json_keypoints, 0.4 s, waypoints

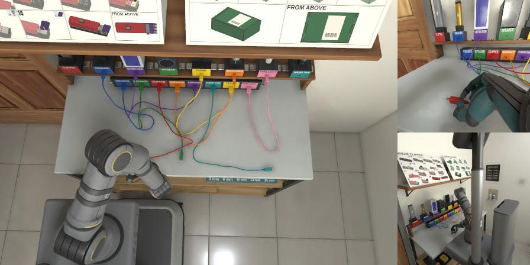R 339 -43 24, 7 73 -68, 99 -11 -1, 2, tips 15 26 91, 16 44 92, 6 37 57. Base. Camera 95 -307 1145, 29 1 -96, 2 -100 0
{"arm": {"points": [330.4, -130.8, 105.9, 328.4, -42.3, 24.2, 350.1, -44.6, 24.0], "thumb": [14.5, 26.1, 90.6], "index": [16.0, 44.1, 92.0], "middle": [5.6, 36.9, 57.2]}, "base": [0.0, 0.0, 0.000]}

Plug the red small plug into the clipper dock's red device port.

{"arm": {"points": [380.3, -169.8, 164.0, 390.1, -80.5, 83.9, 409.7, -84.5, 84.3], "thumb": [16.4, 41.9, 82.4], "index": [19.0, 29.2, 80.8], "middle": [5.6, 36.9, 53.6]}, "base": [0.0, 0.3, 0.000]}
